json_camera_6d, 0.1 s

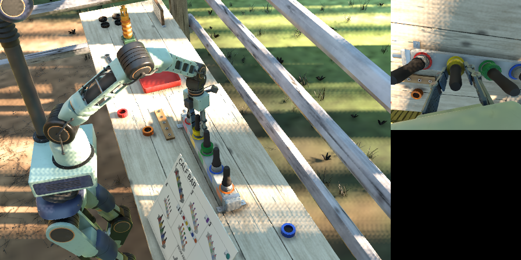R 12 -11 1790, 5 75 65, 65 47 -59, 47. Base. Camera 1268, -5 -75 -65
{"arm": {"position": [0.012, -0.011, 1.790], "rotation": [0.757, -0.456, 0.468, 0.652, 0.472, -0.594], "gripper": 0.047}, "base": [0.000, 0.000, 0.000]}

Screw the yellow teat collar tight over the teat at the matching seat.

{"arm": {"position": [0.011, -0.010, 1.790], "rotation": [0.920, -0.284, 0.270, 0.390, 0.589, -0.708], "gripper": 0.040}, "base": [0.000, 0.000, 0.000]}
